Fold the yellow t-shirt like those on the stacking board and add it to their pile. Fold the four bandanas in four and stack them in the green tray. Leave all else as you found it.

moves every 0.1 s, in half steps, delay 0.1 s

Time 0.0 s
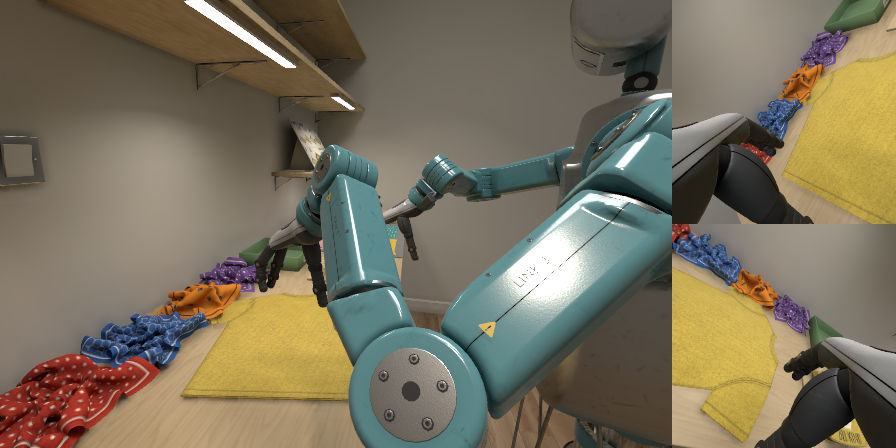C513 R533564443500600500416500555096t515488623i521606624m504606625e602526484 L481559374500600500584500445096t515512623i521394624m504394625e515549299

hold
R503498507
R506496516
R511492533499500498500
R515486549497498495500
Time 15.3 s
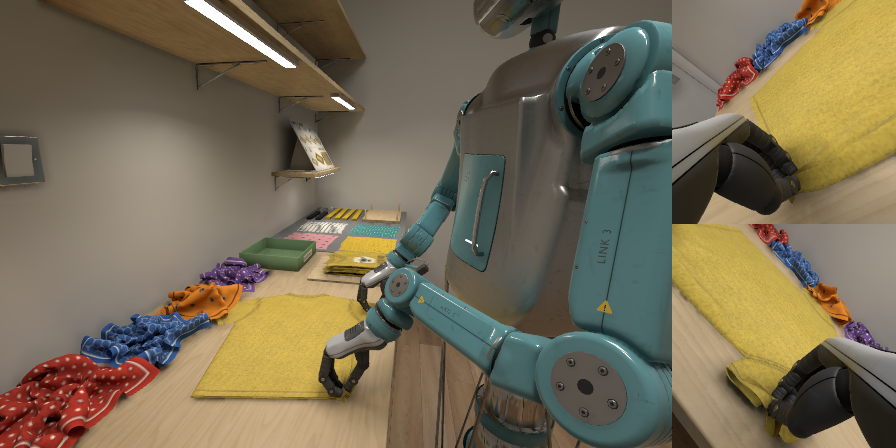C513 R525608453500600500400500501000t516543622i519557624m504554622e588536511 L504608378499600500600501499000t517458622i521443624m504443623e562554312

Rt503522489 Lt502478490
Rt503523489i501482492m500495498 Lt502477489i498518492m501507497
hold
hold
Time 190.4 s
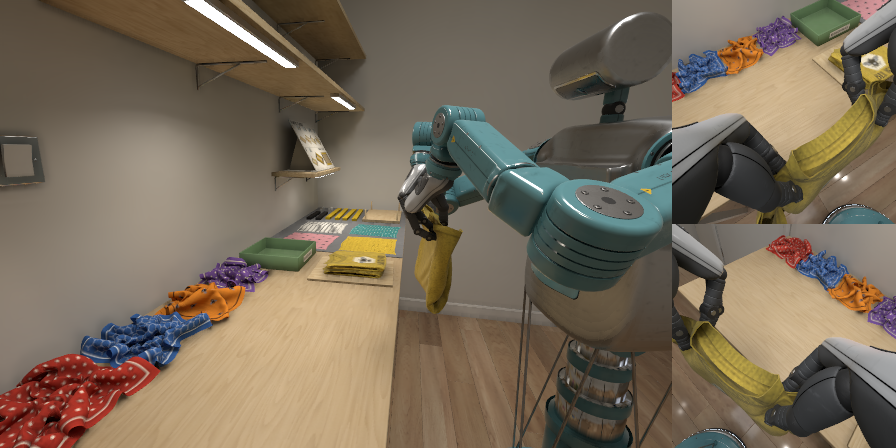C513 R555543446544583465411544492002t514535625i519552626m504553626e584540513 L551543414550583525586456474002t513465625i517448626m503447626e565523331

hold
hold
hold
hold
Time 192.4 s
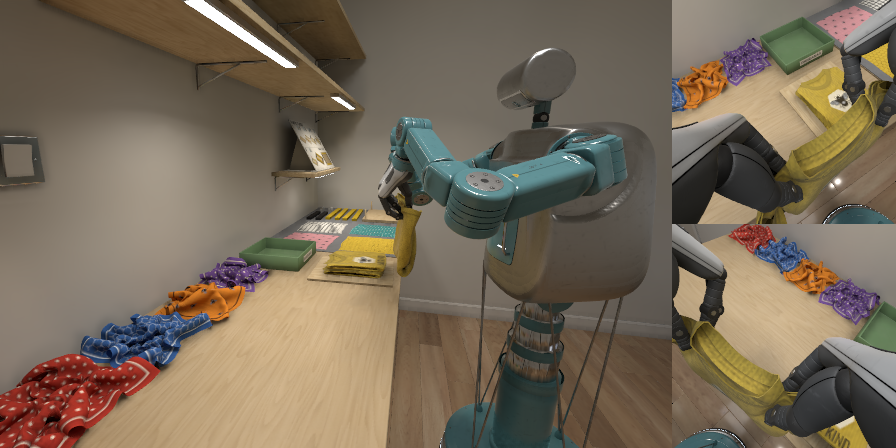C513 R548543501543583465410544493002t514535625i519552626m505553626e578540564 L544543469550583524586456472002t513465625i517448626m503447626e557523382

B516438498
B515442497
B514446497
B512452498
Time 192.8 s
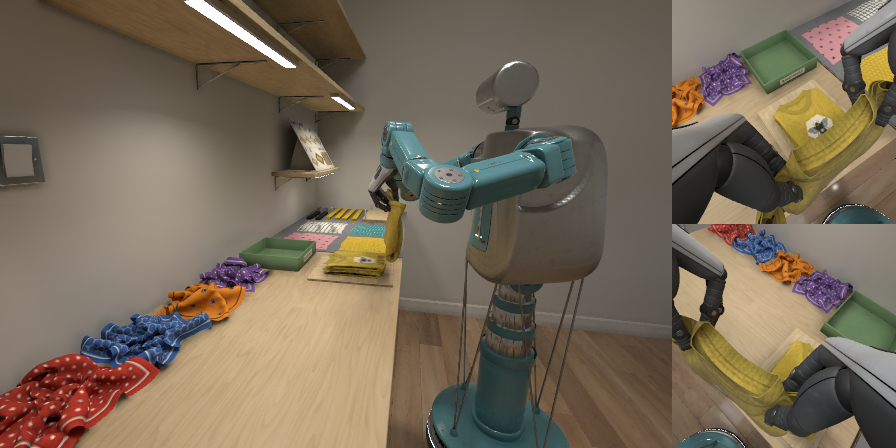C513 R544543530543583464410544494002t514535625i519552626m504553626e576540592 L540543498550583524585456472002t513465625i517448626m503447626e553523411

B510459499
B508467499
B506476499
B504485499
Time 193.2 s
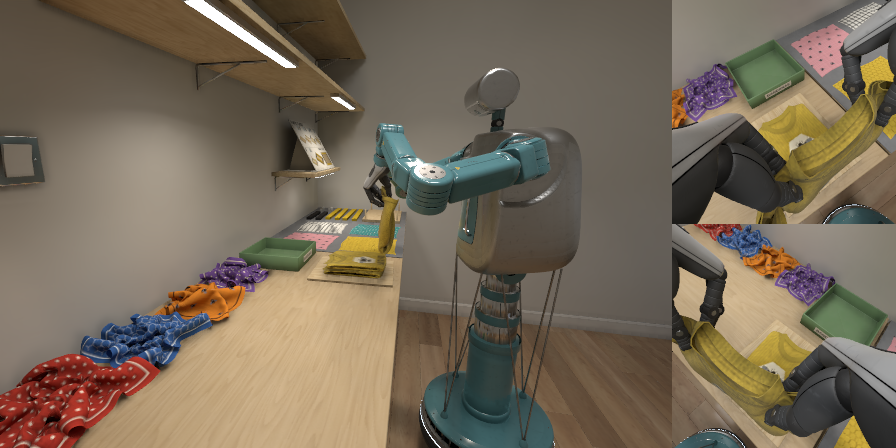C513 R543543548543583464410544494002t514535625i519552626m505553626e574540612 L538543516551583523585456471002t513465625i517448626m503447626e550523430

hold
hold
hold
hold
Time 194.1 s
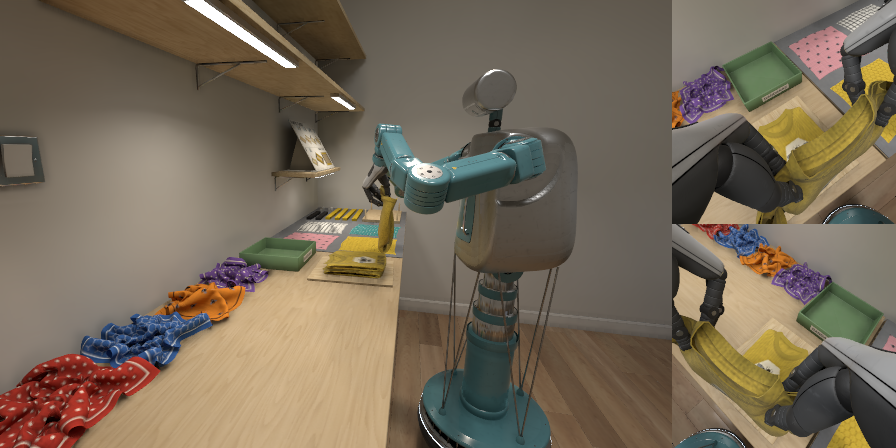C513 R542543550543583464410544495002t514535625i519552626m504553626e573540616 L538543518551583523585456471002t513465625i517448626m503447626e549523434

R507516497e508496518 L505516497
R507520496e510498519 L507522496
R510528494e514500520 L508528494
R509534496e515498524 L508534494
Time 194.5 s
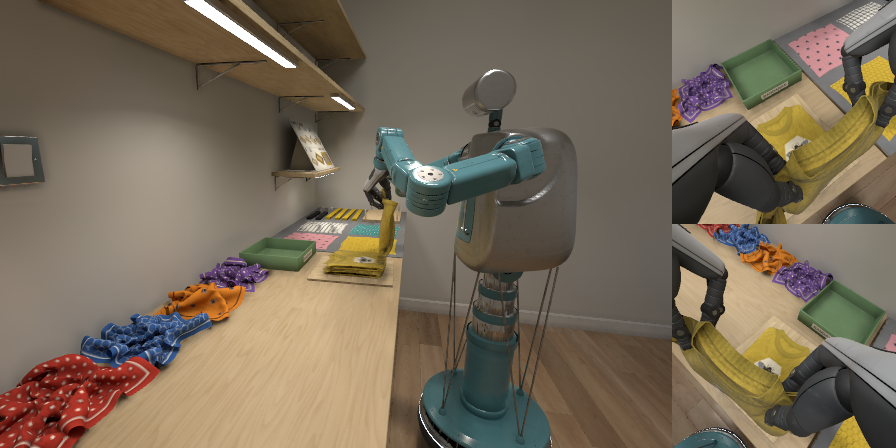C513 R544546550543583464410544495002t514535625i519552626m504553626e575539618 L539546517550583523585456471002t513465625i517448626m503447626e550525433

R507536497500502500500e514496526 L505538495
R502538499e513494524 L502538499
R496536501e513500515 L496536499
R489532502 L492532500500500498500
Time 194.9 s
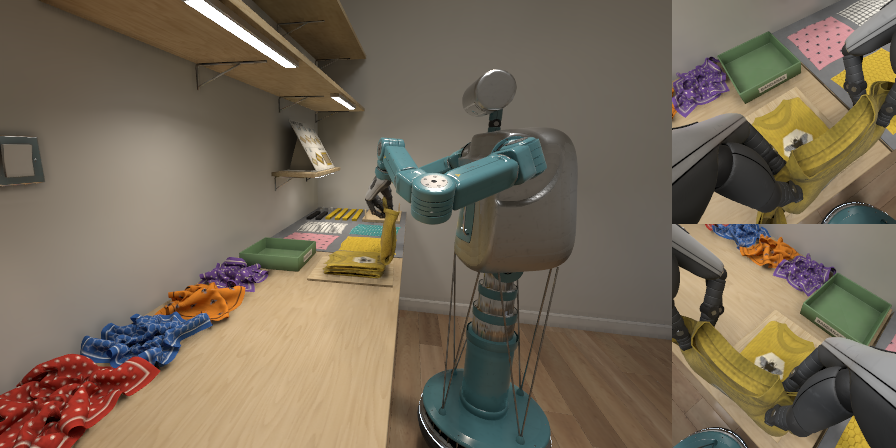C513 R545553549543583464410544495002t514535625i519552626m504553626e578539623 L540553517551583523585456471002t513465625i517448626m503447626e552529431

R479526503 L479526503
R470520505500500498500 L470520505
R466516504 L466518504499500498500
R466516504500500498500 L466516504
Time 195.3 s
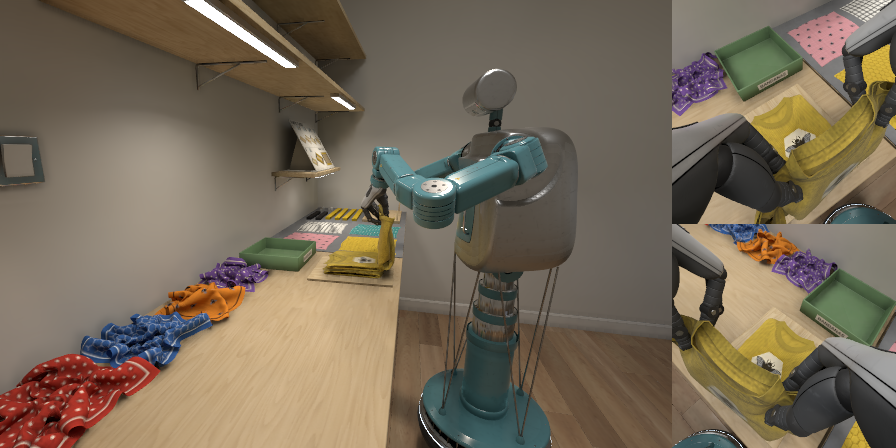C513 R541559549543583464411545495002t514535625i519552626m505553626e579540624 L536559517551583523585455471002t513465625i517448626m503447626e553531432

R466518504 L466516504
R466516506 L466516506500500500500
R466516504498500500500 L466516504500500498500
R466516504 L466516504
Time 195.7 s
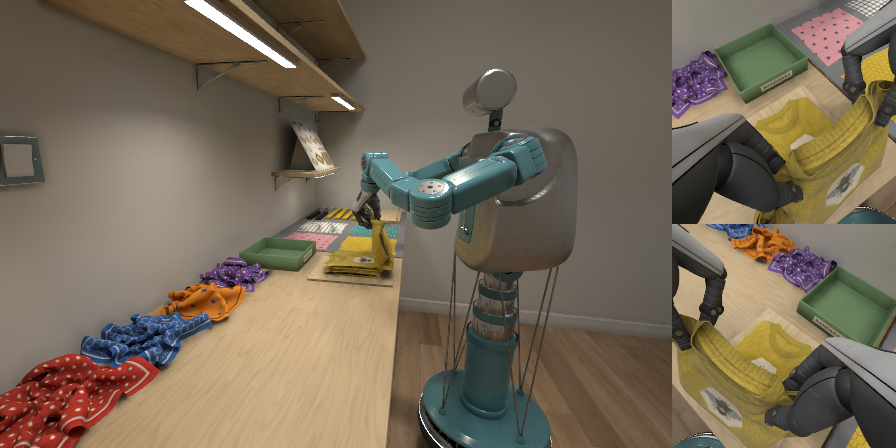C513 R534563550544582464411546495002t514535625i519552626m505553626e577540622 L529563518553582523584454471002t513465625i517448626m503448626e552532434

R466518504 L466518504
R466518506500502498500 L466518504
R468518507 L466518504
R468518505 L468518505500500500500
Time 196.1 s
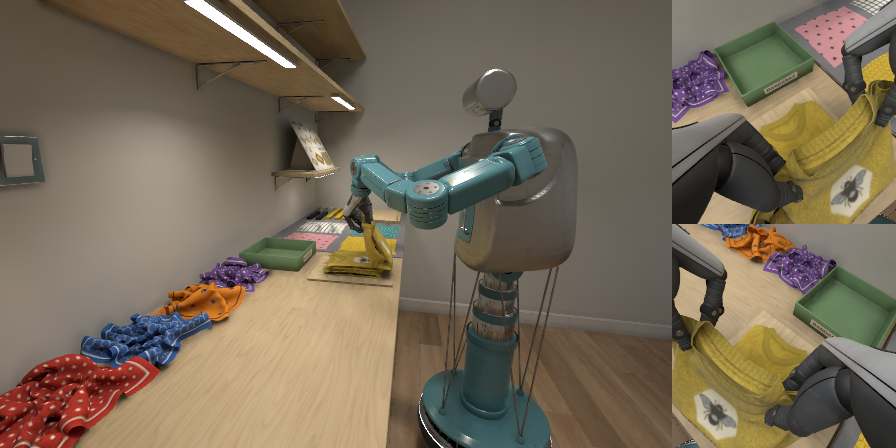C513 R527566551545582463412547495002t514535625i519552626m505553626e576540619 L522566519553581523584453471002t513465625i517448626m503448626e551533438

R468520505500500500500 L468520505500500498500
R470522503 L470522505
R470524503500500498500 L470524503499500498500
R470526505 L472526504
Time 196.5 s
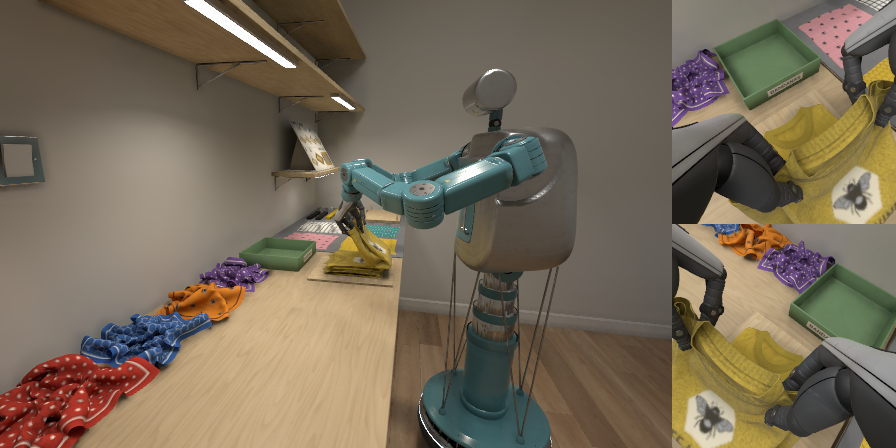C513 R520570552546581463412547495002t514535625i519552626m505553626e574540616 L516570520554581523583453471002t513465625i517448626m503448626e550534442

R472526506 L470526503
R474526504500500500500 L472528504500500498500
R475528502500500498500 L474528504
R474530504 L476528505
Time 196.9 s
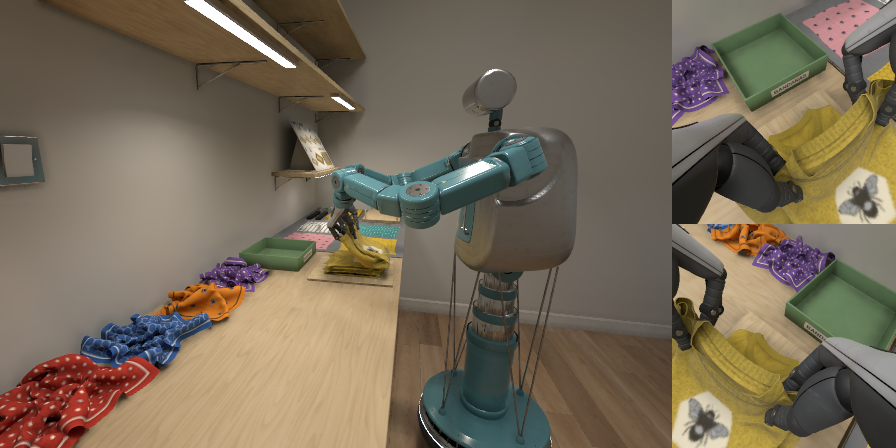C513 R514576553547581463413548495002t514535625i519552626m505553626e572540613 L510576521556580523582451471002t513465625i517448626m503448626e549535446

R476530505499500498500 L477530503498500500500
R479530503 L477530503499500498500
R479532503500500498500 L479532503
R479532503500500498500 L481532504500498498500
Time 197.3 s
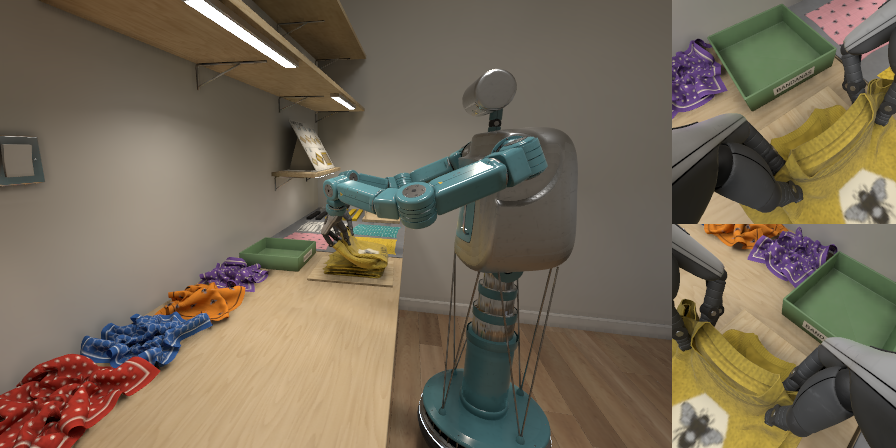C513 R509582554548579463414550495002t514535625i519552626m505553626e571541609 L505582521557579522581450471002t513465625i517448626m503448626e548536451

R481532502500500498500 L482534500499498498500
R483534502500500498500 L483532502499500498500
R487532503500502498500 L487530503
R489526502 L489526502500500498500
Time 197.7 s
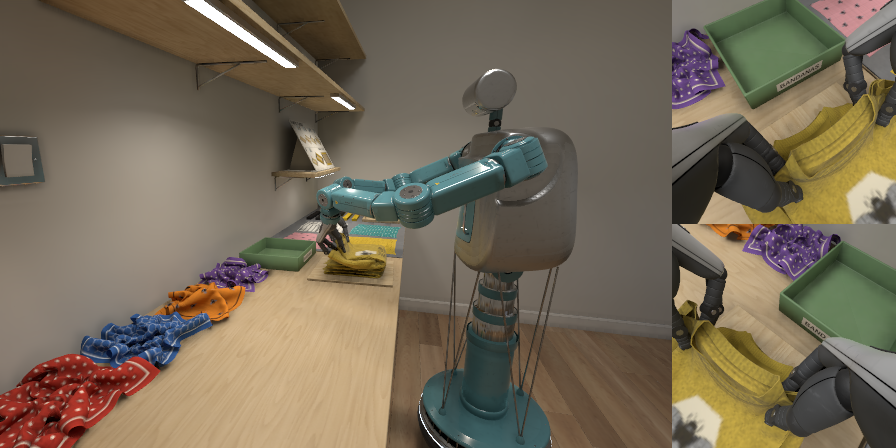C513 R506589554550579463415552495002t514535625i519552626m505553626e569541604 L501589522558578522581448472002t513465625i517448626m503448626e548537457

R494518501500500498500 L492520500
R496512501 L494514501
R498506501500500500500
hold
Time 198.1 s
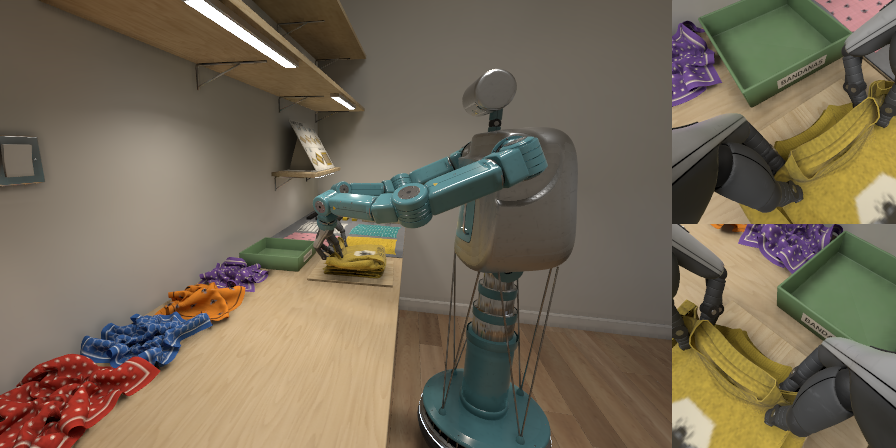C513 R504593555551578463415553495002t514535625i519552626m504553626e568541601 L499593522559578522580447472002t514465625i517448626m503448625e548537460

hold
hold
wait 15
R502498500t503522492i500484494m500493497 L502500499t503478492i503515494m501506497
R506496499t502515496i501492497m500496498 L507498497t502485495i503509496m501503498
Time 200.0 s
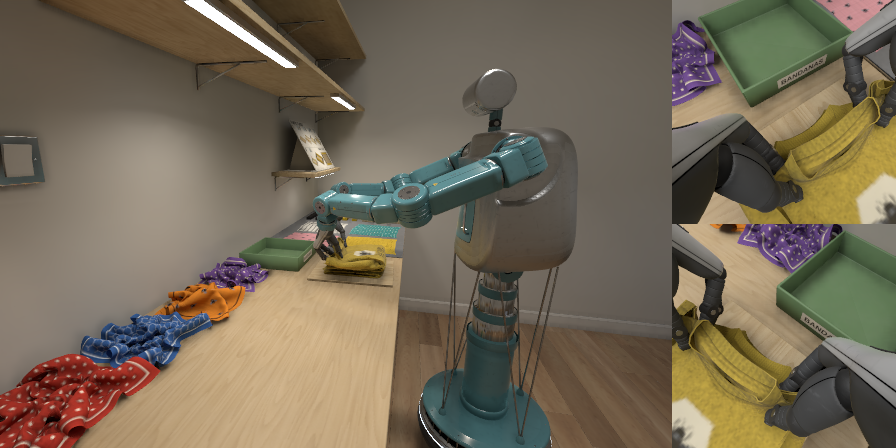C513 R504593555550578463415553495002t514535625i519552626m505553626e568541601 L499593522559578522580447472002t514465625i517448626m503448625e548538460

R508496500t501501498i502505499m500505499 L507496496t501498498i503495499m501494499
R506496501t502503499i504504500m500502500 L507496497t499497499i499497499m500497500
R506498501t501497499i502510499m500507499 L507496497t499503499i500491499m500493500
R506496499t501499500i502506499m500504500 L505496497t499502500i500495499m500496500
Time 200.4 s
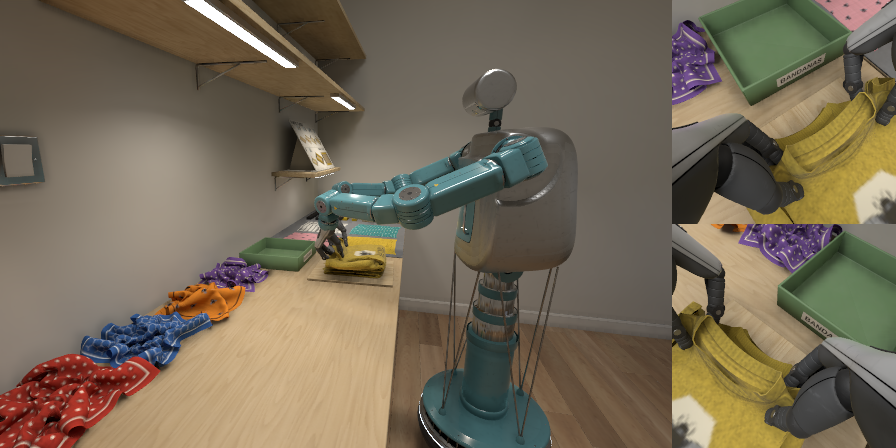C513 R505593555550578463415553495005t515536624i520555626m504557625e569541602 L501593522559578522580447472005t516464624i521444625m504443625e548538458

R504496499t500492500i501510499m500509500 L504496499t500508499i500489499m500490499
R502496500t500497500i500503500m500503500 L502496499t500503500i500497500m500497500
R500496502500500502500t500493500i499506501m500506500 L500496500500500502500t500507500i500494501m500494500
R500496502t500497500i499501501m500502500 L496496499i500498501
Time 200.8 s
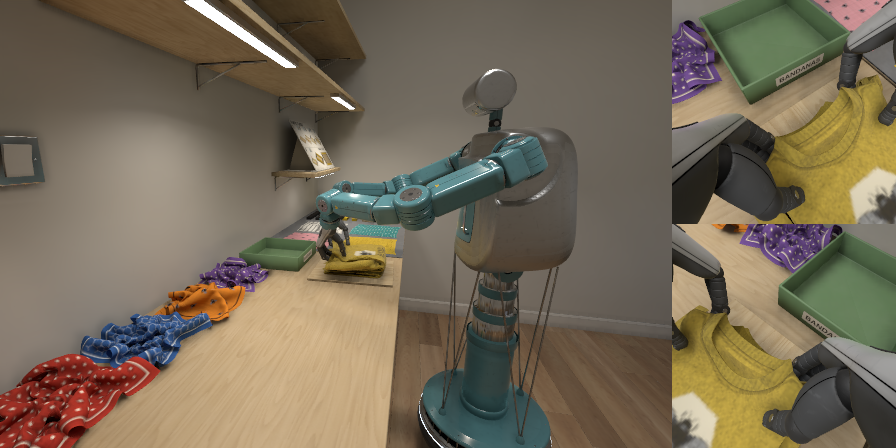C513 R506592555550578463415553495018t515531624i522565625m504564625e569542603 L502592521559578522580447472019t515469624i521435625m504436625e549538457

R498496501499500504500t500492500i500506500m500507500 L494496499501500504500t500509500i500492500m500492500
R493496503501500504500t500497500i500501500m500502500 L494496499t500503500i500498500m500498500
R491496502501500504500t500493500i500506500m500507500 L492496500501500504500t500506500i500494500m500494500
R489496502501500504500t500498500i500502500m500502500 L489496502501500504500t500502500i500498500m500498500
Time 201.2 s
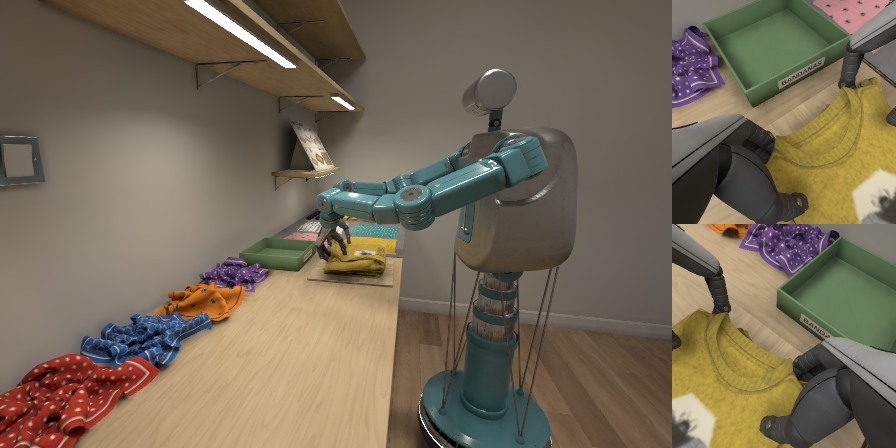C513 R505591555548579463414550495029t515525624i521569625m504569625e570542604 L501591521557579522581449471031t515476624i521430625m504430625e549538456

R487498503501500506500t500493500i500507500m500507500 L487498501501500506500t500508500i500493500m500492500
R487498503501500506500t500498500i500502500m500501500 L487498501501500506500t500502500i500498500m500498500
R487498503501500506500t500493500i500506500m500506500 L485498501501500506500t500507500i500494500m500494500
R485498503501500506500t500491500i500509500m500509500 L485498501501500506500t500508500i500492500m500493500
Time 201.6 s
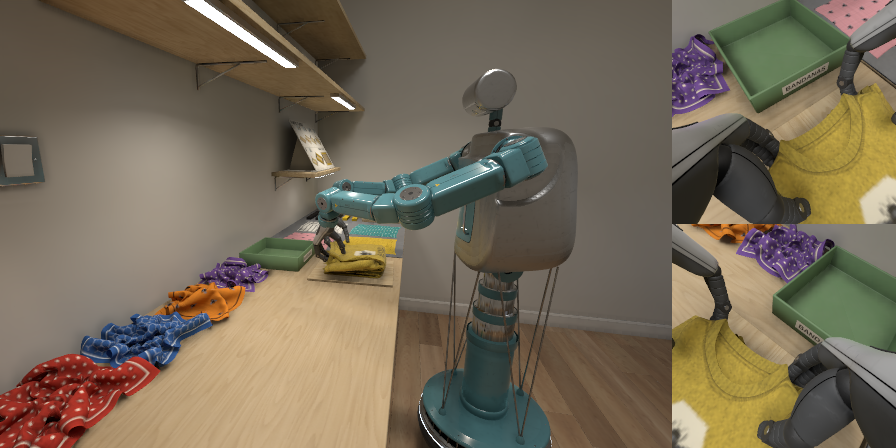C513 R503591556546581463412547495038t515521624i521573626m504573625e569541604 L498591521554581523583452471040t515480624i521425625m504425625e548538457

R483500504501500504500 L484500500501500504500m500493500
R483500504501500504500 L483500502501500504500
R481500502501500506500 L481500504501500506500
R481498502501500506500 L481498504501500506500
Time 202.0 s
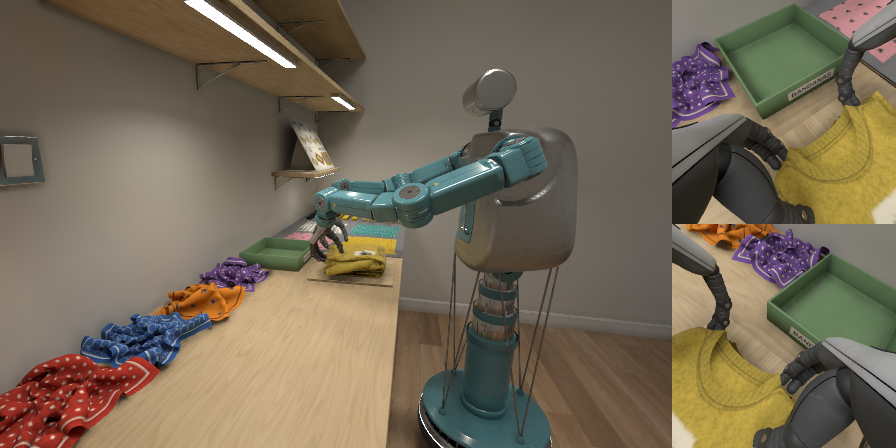C513 R499591557542583464410544496056t515512624i521582626m504583625e568540603 L495591521551583523585456471056t514488624i521417625m504418625e548537458

R481498502501500506500 L481498502501500506500
R481496502501500506500 L481496502501500506500
R485494503501500504500 L485492505501500504500
R487490503501500504500 L487490503501500504500
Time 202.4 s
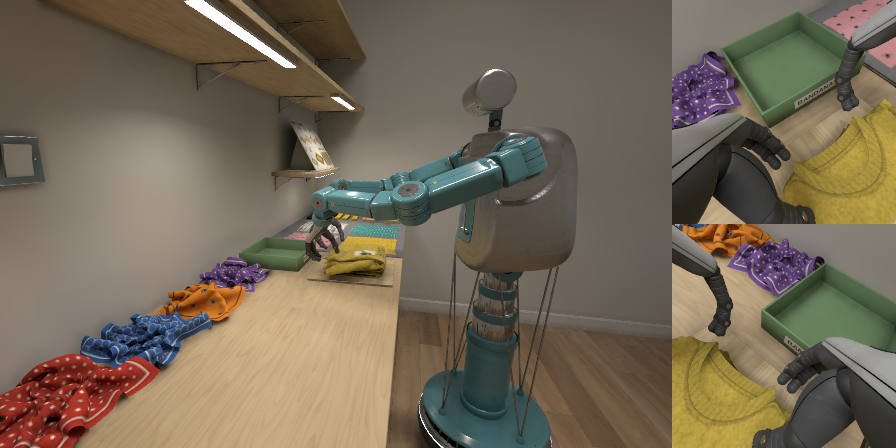C513 R495590557539585464408540495057t515511624i521583626m504583625e567539601 L490590522547585524587460471057t515489624i521417625m504417625e547536460

R487486501501500504500 L489486502
R490484500 L490484500
L494488501500500502500
R500496502
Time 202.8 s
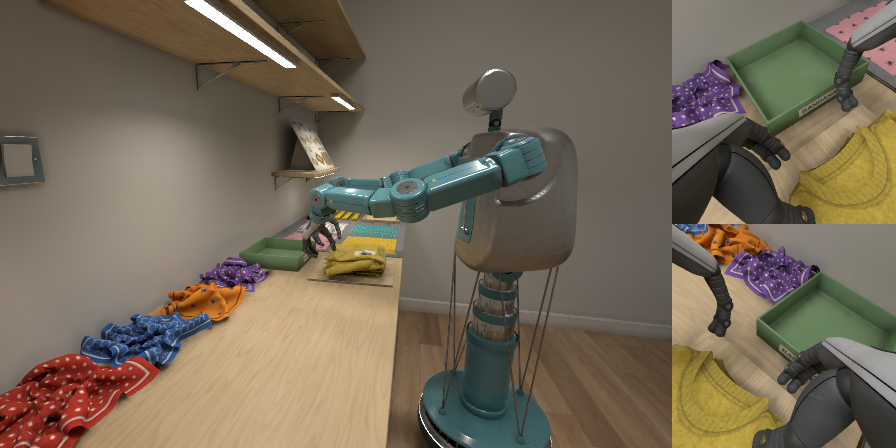C513 R493587557537586465407538496057t515511624i521583626m504583625e566537600 L488587522546586524587462470057t515489624i521417625m504417625e547534462

hold
hold
hold
R500492500t500503500i500499500m500499500 L500492500t501497500i500501500
R500480498t501507500i500496500m500498500 L502480500t501493500i500504500m500502500e495488488
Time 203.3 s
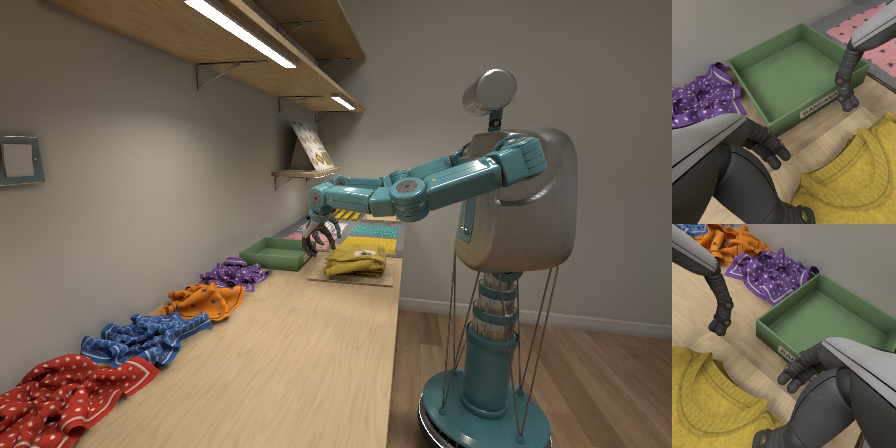C513 R492587557537586465407538496057t515511624i521583626m504583625e566537600 L488587523545586524588462471057t515489624i521417625m504417625e547534462

R502464499t500503500i500499500m500499500e498486516 L504464499t501497500i500501500m500501500
R506452499t500506500i500497500m500498500 L507452497t500494500i500503500m500502500
R513440499504498501500t500501500i500498500m500498500 L511438496498502501500t500499500i500502500m500502500
R519432496508496500500t500502500i500495500m500495500 L518432492494504501500t500497500i500505500m500505500
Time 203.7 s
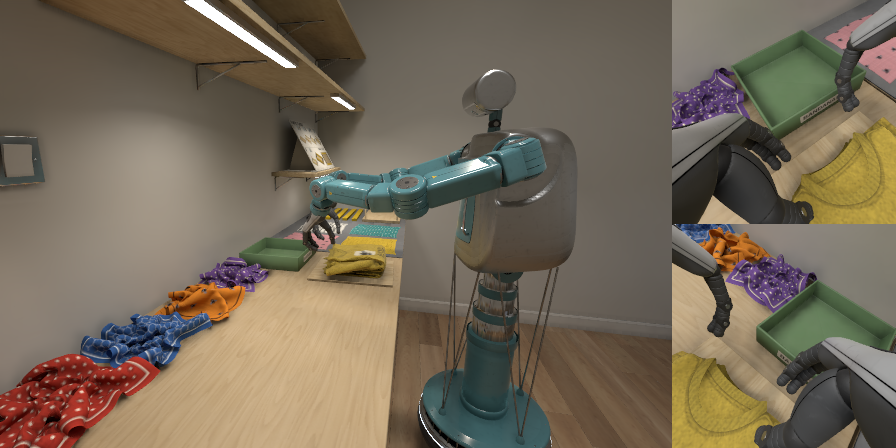C513 R493580557536586465407537496050t515516624i521581626m504582625e566535603 L488580522545586524588462471050t515484624i521419625m504419625e546531459

R529430499511496498500t500501500m500495500 L524430487489506502500i500505500m500505500
R537434501511496496500t500503500m500499500 L531436481487506501500i500502500m500501500
R545440502511496496500t500511498i500494499m500497499 L539440476487506501500t500490498i500506499m500502499
R549446503511496498500t500501500i500498500m500499500 L543444473489506502500t500499500i500502500m500501500
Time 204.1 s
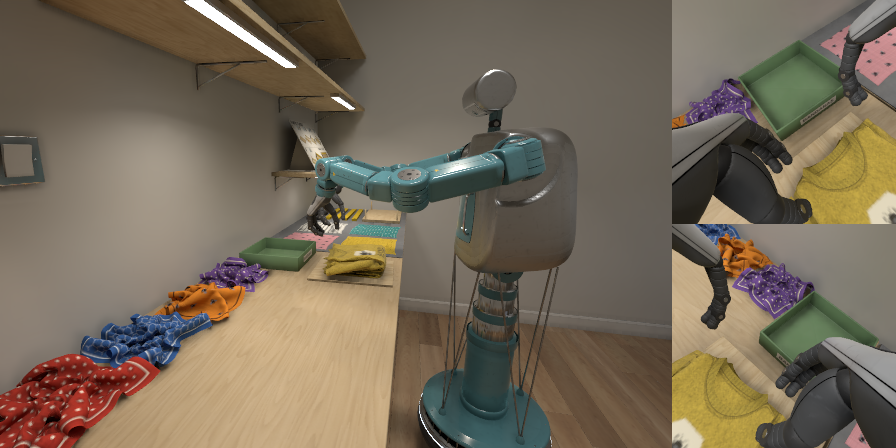C513 R499566557538588472408538496043t515518624i521576626m504577625e565530607 L493566520544588517588462470043t516482624i521424625m504423625e545526453

R554450505511494498500t500498500i500501500m500498500 L546450470489506502500t500494499i500505499m500504499
R558456508511494498500i500502500 L551456467490506500500t500505501i500498501m500501501
R560462508511496498500 L553462465490506500500e508480457
R562466507509496498500 L554466463492504500500
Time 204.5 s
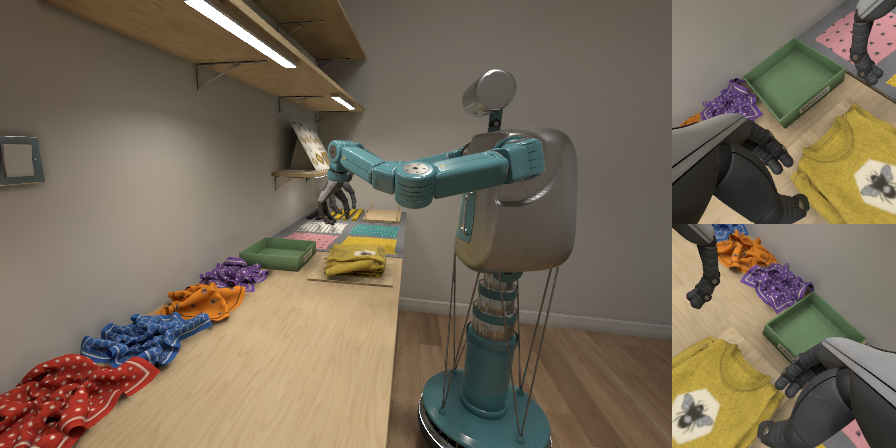C513 R510556559539590480408539496040t515520624i521575625m504575625e567528613 L503556513543590508587461470035t515477624i521428625m504426625e545522445

R558472506507496497500e510486527 L549472466492504500500i500499500
R550480508507498497500e508480527 L544478471494504501500
R535486506505498497500e505478522 L531486481
R524492504e505484515 L522492487496502499500
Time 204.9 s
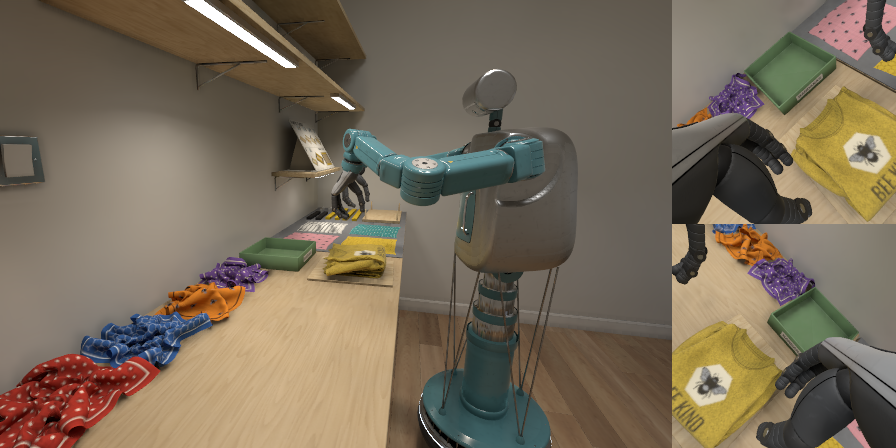C513 R522550560539591486408539497041t515519624i521575625m504575625e569525619 L513550506542591502587460469041t515481624i521425626m504425626e548519437

R512494501 L510496492
hold
hold
R498502500502500500500
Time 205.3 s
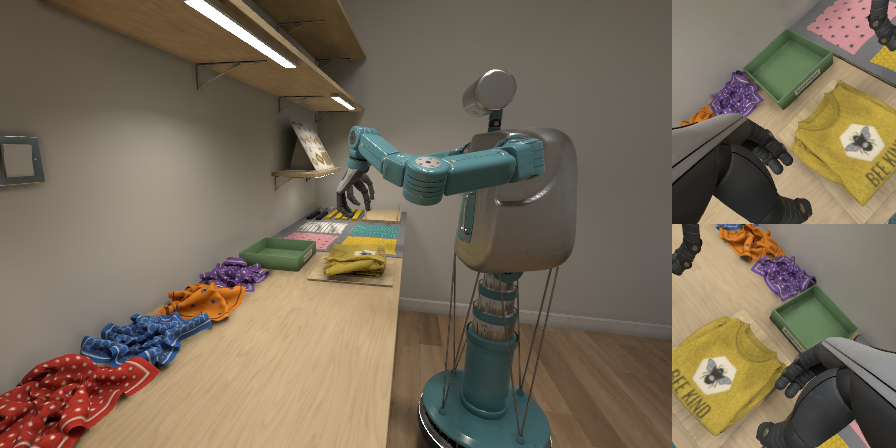C513 R525549561540591487409540496041t515519624i521575625m504575625e570523621 L516549504542591500586460469042t515481624i521425626m504425626e548518435

hold
hold
R499506506500502502500t500494500i500506500m500506500 L497508497501498502500t500505500i500495500m500495500
R495516511499502506500t500490500i500510500m500509500 L492518492503496507500t500506500i500493500m500494500
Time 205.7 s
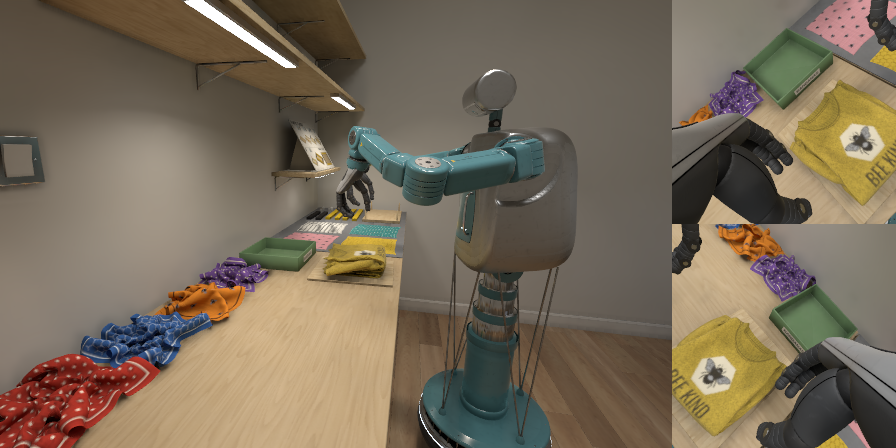C513 R525549561540591488408540497041t515519624i521575625m504575625e570523621 L516549504543590500586459469042t515481624i521425626m504425626e548519435

R493528521500506510500 L485532486502494511500
R490540526503508515500 L479544483503492515500t500503500i500497500
R488554532502512519500m500502500 L476558480504488519500
R488562534503514523500 L475566477505486524500
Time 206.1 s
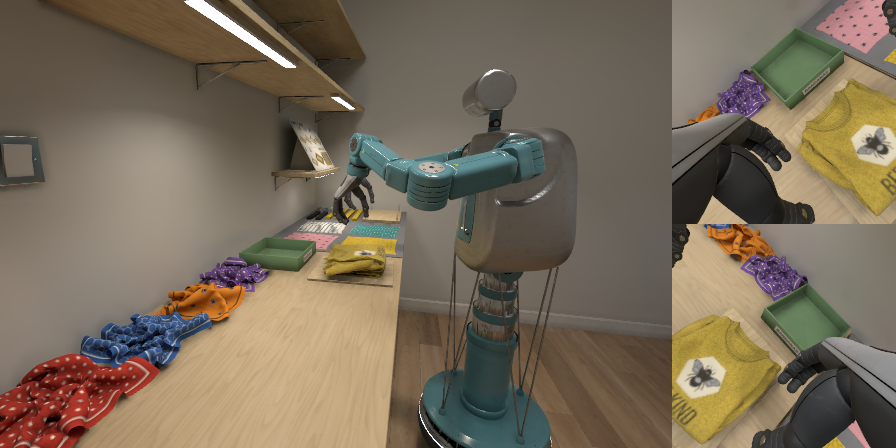C513 R523554565533593487406534500059t515510624i521584625m504584625e573526625 L513555502536593503590466472053t515487624i521419626m504419626e551522431

R488566534502514525500 L476572480507484524500
R489570530502514527500 L477574482507484524500
R490572526502514527500 L480578487506484526500
R493574521502514525500 L483578492506484526500
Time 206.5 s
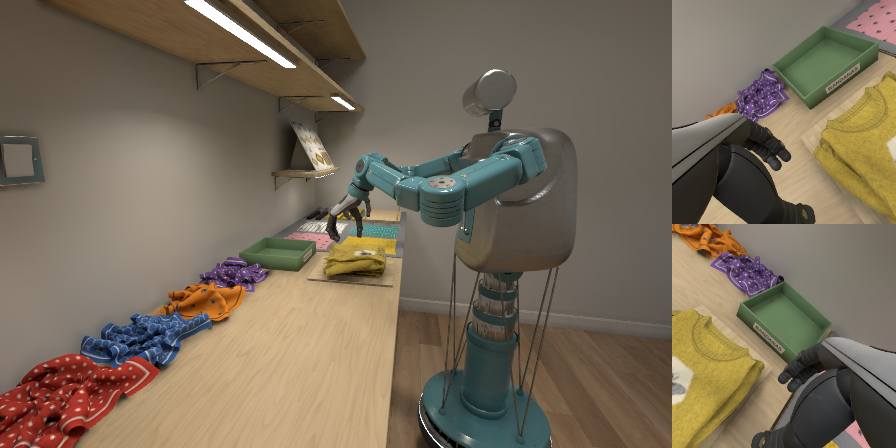C513 R520568571515598486402517510061t515509624i521584625m504585625e582534631 L507570498519598510597483482054t515487624i521419626m504419626e557530425

R495574513501512523500 L488580497505486524500e525538491
R496576507502510519500 L489580502504490519500
R497578505501506513500e521530497 L491582504502494511500
R496576501 L492580506501498504500
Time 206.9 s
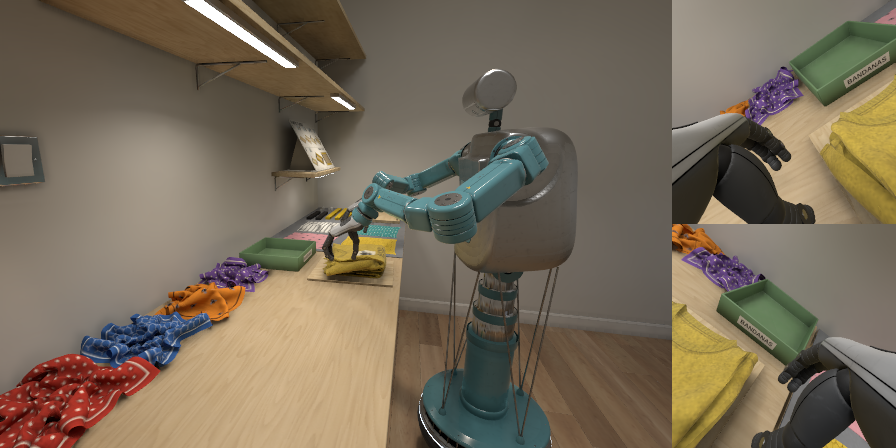C513 R518584575498599487402500519061t515509624i521585625m504585625e590543633 L503586497502599514600500491054t515487624i521419626m504419626e562538423

R494568499 L494572507
R495558497 L498560508
R499542498 L501544506
R499528498 L501530506
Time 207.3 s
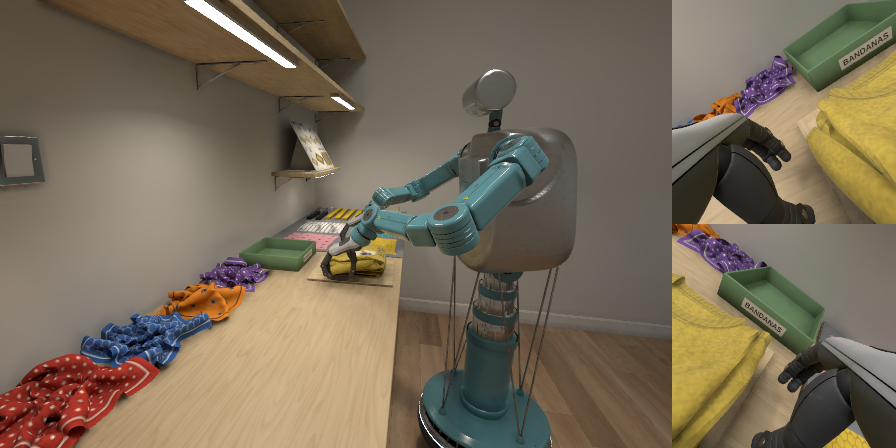C513 R517598574496599487402498520061t515509624i521585625m504585625e592548632 L502601498500599514600501492054t515487624i521419626m504419626e564545426

R499514498 L500516502
hold
hold
hold
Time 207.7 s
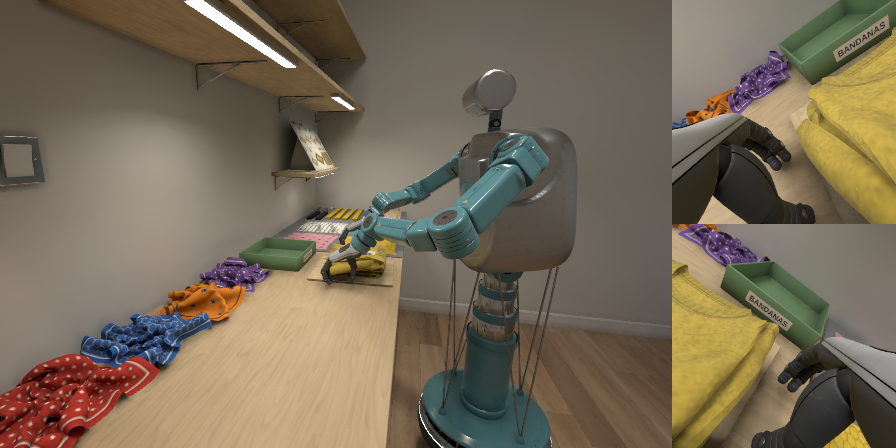C513 R517602574495599487402498520061t515509624i521585625m504585625e592550630 L502605499500599514600502492054t515487624i521419626m504419626e564547427

L500498502
R499500498
R499500496 L501500506
R498500491 L500500508
R498500489 L502500511
R496500489 L500500510
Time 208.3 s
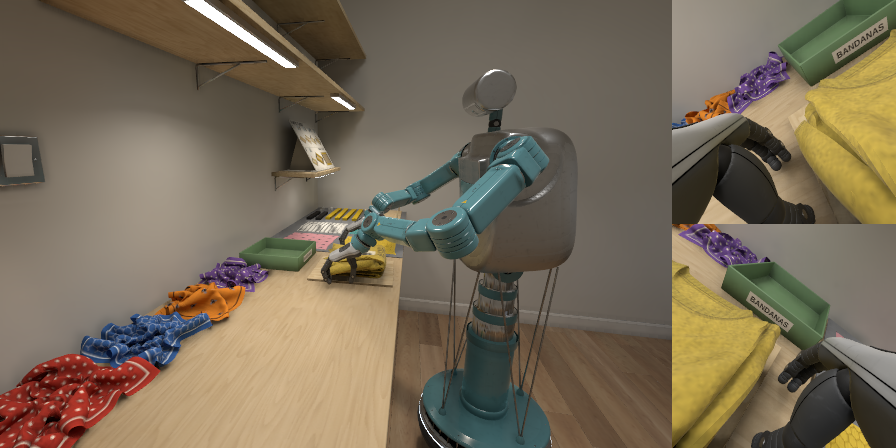C513 R516602573495599487402498520061t515509624i521585625m504585625e592550630 L502605500500599514600501492054t515487624i521419626m504419626e564547428

R496500489 L501500513
R496500489 L501498513
R498500489 L501498513
R498498489 L502500511
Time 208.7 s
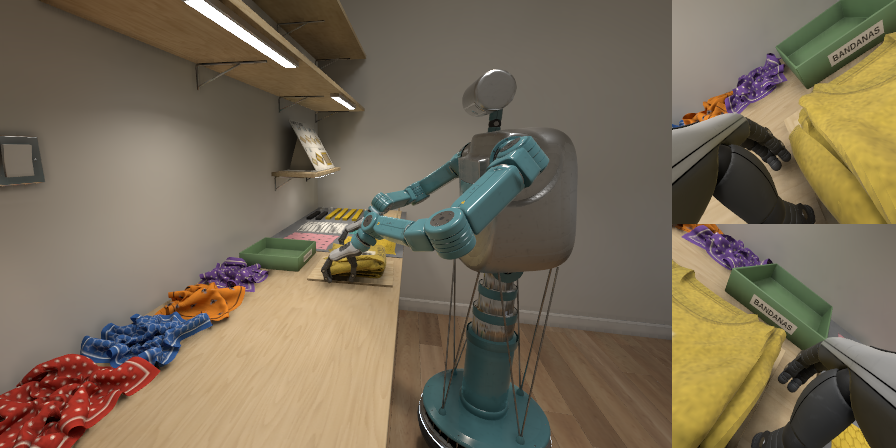C513 R516602571495599487402498520061t515509624i521585625m504585625e591551628 L503605503500599514600502492054t515487624i521419626m504419626e563548430

R498498491 L502500511
R496500491 L502500511
R496500491 L501498513
R498500489 L501498513e492496508
